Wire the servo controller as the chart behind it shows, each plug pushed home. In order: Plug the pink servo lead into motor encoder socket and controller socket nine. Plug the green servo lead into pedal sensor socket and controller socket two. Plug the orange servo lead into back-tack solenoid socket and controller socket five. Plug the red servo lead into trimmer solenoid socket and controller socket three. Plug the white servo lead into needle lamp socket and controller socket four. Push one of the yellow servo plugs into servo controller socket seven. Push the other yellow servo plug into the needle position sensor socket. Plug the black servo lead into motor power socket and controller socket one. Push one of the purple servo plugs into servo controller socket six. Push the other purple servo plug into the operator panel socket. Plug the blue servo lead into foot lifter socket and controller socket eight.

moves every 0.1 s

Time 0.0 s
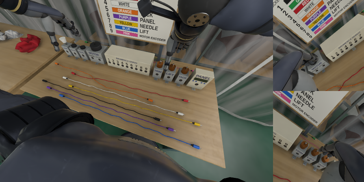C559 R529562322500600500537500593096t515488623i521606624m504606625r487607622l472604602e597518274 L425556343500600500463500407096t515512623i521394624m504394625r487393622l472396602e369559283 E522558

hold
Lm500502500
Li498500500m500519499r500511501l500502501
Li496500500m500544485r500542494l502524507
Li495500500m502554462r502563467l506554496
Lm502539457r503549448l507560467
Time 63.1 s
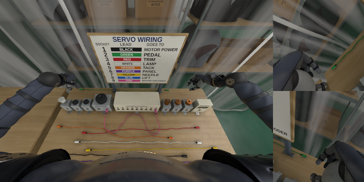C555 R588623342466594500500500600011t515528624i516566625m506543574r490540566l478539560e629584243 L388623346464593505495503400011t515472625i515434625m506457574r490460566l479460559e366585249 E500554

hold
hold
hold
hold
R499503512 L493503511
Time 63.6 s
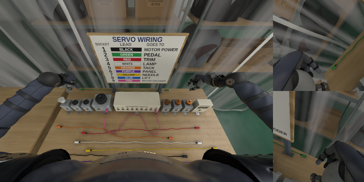C555 R588623343466594500500501600011t515528624i516566625m506543574r490540566l478539560e629584242 L388623346464593505495503400011t515472625i515434625m506457574r490460566l479460559e366585249 E500554

R498508526 L485507524
R496511536 L480510533
R495512540 L477511537
R494514541 L475511537
R494517538 L475513536
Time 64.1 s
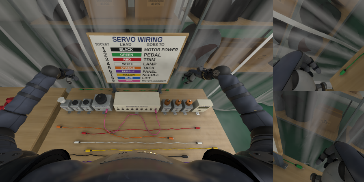C555 R586629360466594499500501600011t515528624i516566625m506543574r490540566l478539560e619595259 L377628362464593504495502400011t515472625i515434625m506457574r490460566l479460559e372591259 E500554

R491525532 L477519534
R489532526 L481528530
R487538517 L487536521
R486540507 L492542512
R486539501 L496543504
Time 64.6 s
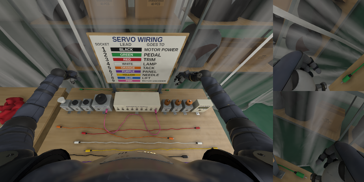C555 R579649373466594499500501600011t515528624i516566625m506543574r490540566l478539560e608603269 L368647376464593504495502400011t515472625i515434625m506457574r490460566l479460559e381597270 E500554

R487536499 L499541500
R490530499 L500535499
R493523500 L500527500
R496512500 L500514500
L500504499
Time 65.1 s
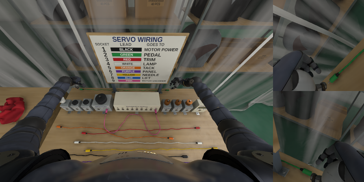C555 R575661373466594499500501600011t515528624i516566625m506543574r490540566l478539560e602608270 L368661376464593504495503400011t515472625i515434625m506457574r490460566l479460559e386602271 E500554

R499500499
hold
R500500500
hold
R498501501500500498500 L500503501500499500500
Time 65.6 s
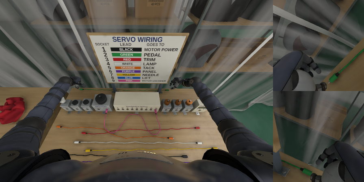C555 R575661373466594499500501600011t515528624i516566625m506543574r490540566l478539560e602609270 L368661376464593505495503400011t515472625i515434625m506457574r490460566l479460559e386602271 E500554

R495505501500500494500 L500509501500498501500
R492509501500500490500 L500515502
R492510501500500489500 L498518502500498501500
R491512502500500489500 L499518502
R491514502500500489500 L500516500
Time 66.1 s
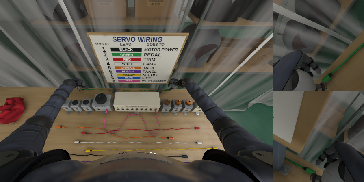C555 R572666373482598499500501600011t515528624i516566625m506543574r490540566l478539560e599610272 L368669377463593503498503400011t515472625i515434625m506457574r490460566l479460559e390605274 E500554

R494516501500500491500 L500513500
R497517500 L499510499
R500514499 L500506500
R501507499
hold
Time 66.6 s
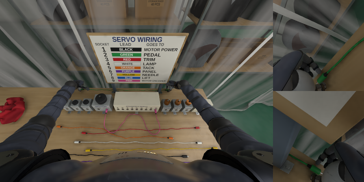C555 R570673374490599499500501600011t515528624i516565625m506543574r490540566l478539560e595612273 L367673377463593504498503400011t514472624i515434625m506457574r490460566l479460559e392606276 E500554

Ri499500500
hold
Rt500505500i500496500 Lt501495500i500504500
R500500500 L500501500
Ri500495500 Lt501494500i500504500
Rt500504500i500495500 Lt501494500i500504500
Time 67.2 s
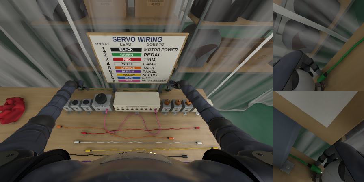C555 R571673374490599499500501600005t515533624i515562626m506543574r490540566l478539560e595612273 L368673377463593503498503400005t514468625i516438625m506457574r490460566l479460559e392606276 E500554

Rt500504500i500495500 Lt501494500i500504500
Rt500504500i501494500 Lt501494499i500504500
R500496500t500502499i501496499 L500497500t501497499i500502500
R500489500t501506498i502492497m500500498r500500498l501500498 L502489500t502493498i501506498m500500498r500500499l500500499
R501478501t501511496i502489495m500500497r500500497 L503478500t502490497i502510496m500500497r500500497l500500497
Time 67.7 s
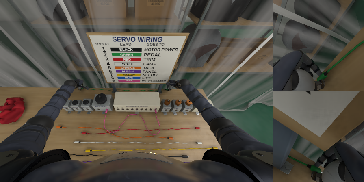C555 R571670373490599499500501600002t515534624i516558625m506543573r490540565l479539559e596612272 L368670377463593504498503400001t514465625i516441625m506457573r490460565l479460559e391605274 E500554

R502469500t501512496i501490496m500500497r500500497l501500497 L505469499t501494498i501506498m500500497
R502472500t501512496i501490497m500500497r500500497 L504473499t501495498i501504499m500500497r500500497l500500498
R500487500m500500497r500500497l501500497 L502486499m500500497r500500497l500500498
R500498500500500500500m500500497r500500497 Lm500500497l500499498
L500501501t500495499m500500497r500499498
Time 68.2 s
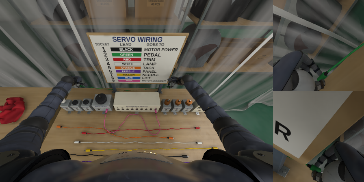C555 R571661374490599499500501600001t515535624i516558626m506544569r490540560l480539555e599609273 L370661377463593504498503400001t515465624i516440625m506456568r491460561l479460555e387604272 E500554

R500500500i502489496m500500497r500501497l500500498
Lr499499499
Rt502511497m500500497l500501498
hold
Rm500501497r499501499l500501499
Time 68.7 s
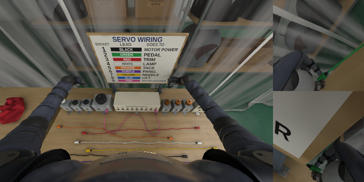C555 R571661374490599499500501600001t515534624i516558625m507544565r491541557l479540552e599609273 L370661377463593504498503400001t514465624i516440625m506456567r490459560l478459554e387604272 E500554

hold
hold
R505488500503500500500r500501499l500501499 L506487500502500500500
R511474500506500500500 L512474501505500500500
R516464500508500500500 L516464500508500500500
R517458500509500500500 L518459499509500500500e489496488
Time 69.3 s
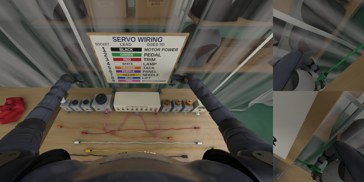C555 R575652374490599507500493600002t515534624i516558625m507545563r490542556l478542551e604607269 L374652377463592510498510401001t514465624i516440625m506456567r490459560l478459554e385603269 E500554

R516453501511500500500 L517454500511500500500
R513450500512500500500 L513451500512500500500t501493498i500506498m500499499r500499499l500500499
R507448499514500500500e518487488 L508448500514500499500t501492498i500508498m500499498r500499498l500500498
R502447499515500500500 L503447499515500499500t501491497i501509497m500499498r500499498l500499498
R500447498515500500500 L500447498515500500500t502490497i502510497m500500498r500499498
